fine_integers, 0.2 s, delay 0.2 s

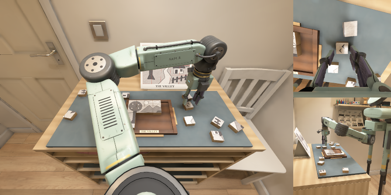R 619 -212 68, 0 0 -100, 19 -98 0, 46. Base. Head 0 45. Camera 237 0 467, 71 0 -70, 0 -100 0
61873,-21249,6819,-31269,-3016,8,4610,0,0,0,-9,7813

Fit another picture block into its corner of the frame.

61789,-21155,6116,-31269,-3016,8,4610,1,3,0,-23,7830
